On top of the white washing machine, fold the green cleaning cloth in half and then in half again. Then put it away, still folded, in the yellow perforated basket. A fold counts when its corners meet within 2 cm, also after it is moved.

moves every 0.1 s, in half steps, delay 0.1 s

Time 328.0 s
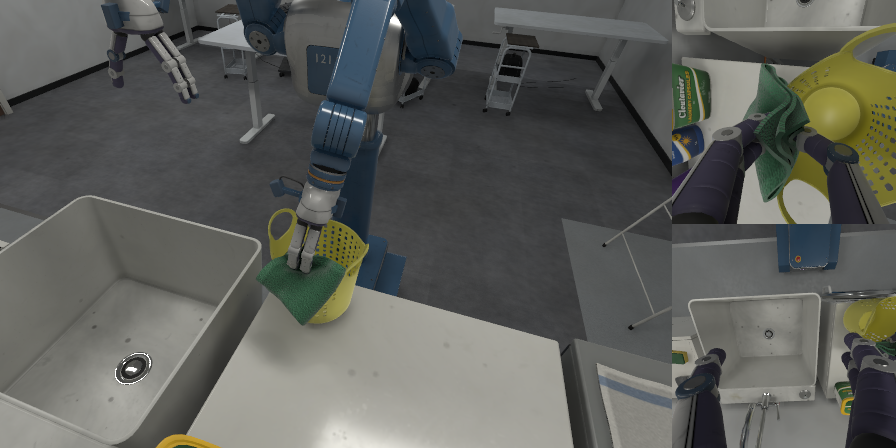C541 R421567413500600500595500469126t500425646i512574647m488574647e448494494 L489621361477594475522530593004t500512647i512490648m488490648e527516441

hold
hold
hold
L499508507499502501500
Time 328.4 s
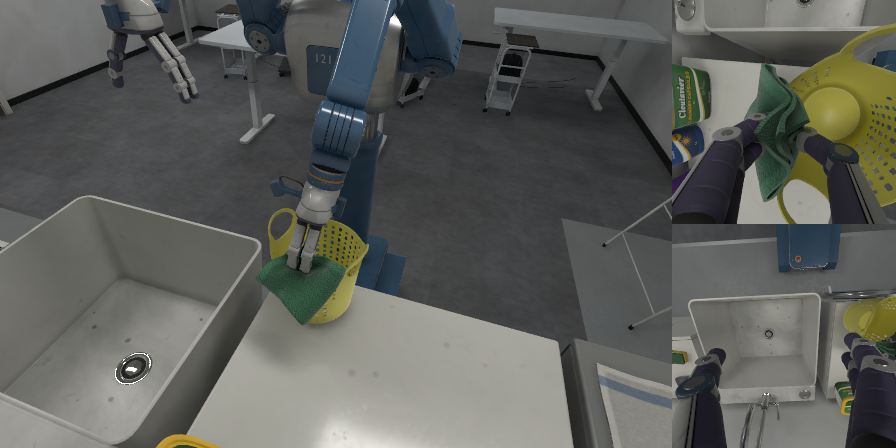C541 R421567413500600500595500469126t500425646i512574647m488574647e448494494 L489621361477594475522530593004t500512647i512490648m488490648e527516441

L500516508
L500522511500502503500
L501522510
L500520508499500504500
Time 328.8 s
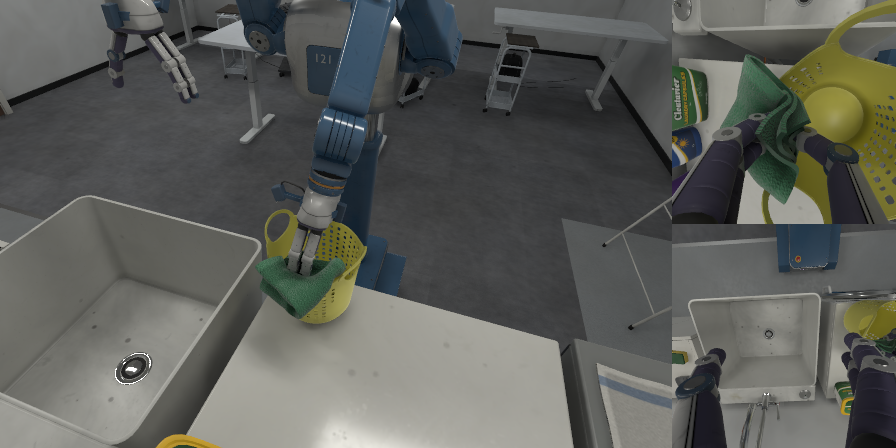C541 R421567413500600500595500469126t500425646i512574647m488574647e448494494 L489625361476594475523531592004t500512647i512490648m488490648e527517441

L500520511
L500520514499502504500
L500520514
L500520514
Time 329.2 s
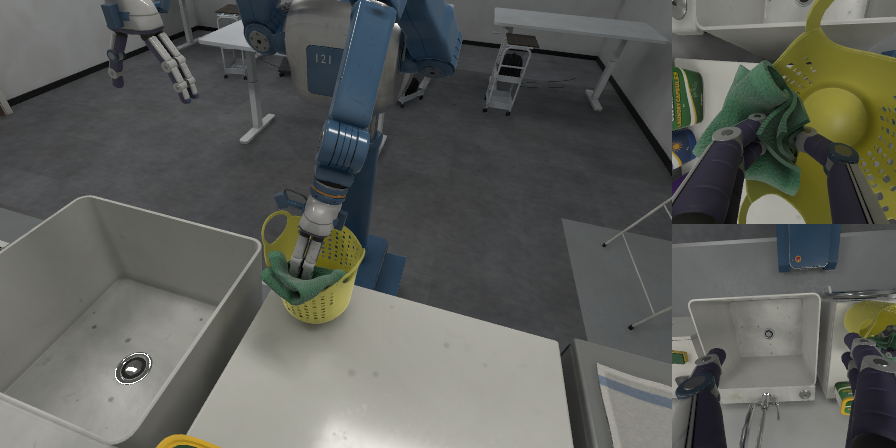C541 R421567413500600500595500469126t500425646i512574647m488574647e448494494 L490629362474593474522532592004t500512647i512490648m488490648e526519439

L501518513497500503500
L500512511
hold
L500498508501502501500
